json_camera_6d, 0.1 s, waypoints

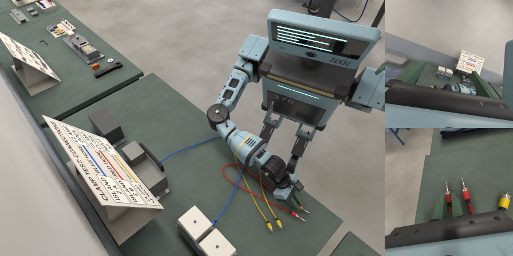R 424 311 1038, 56 78 28, -61 62 -49, 13. L 590 -129 736, -80 52 -30, -60 -69 40, 110. Base. Camera 1025, -4 -65 -76
{"right": {"position": [0.424, 0.311, 1.038], "rotation": [0.555, -0.101, -0.826, -0.615, 0.619, -0.488], "gripper": 0.013}, "left": {"position": [0.590, -0.129, 0.736], "rotation": [0.002, -0.504, -0.864, -0.599, -0.693, 0.402], "gripper": 0.110}, "base": [0.000, 0.000, 0.000]}

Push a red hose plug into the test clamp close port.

{"right": {"position": [0.398, 0.269, 0.999], "rotation": [0.479, -0.029, -0.877, -0.733, 0.537, -0.418], "gripper": 0.000}, "left": {"position": [0.590, -0.129, 0.736], "rotation": [0.002, -0.504, -0.864, -0.599, -0.693, 0.402], "gripper": 0.110}, "base": [0.000, 0.000, 0.000]}
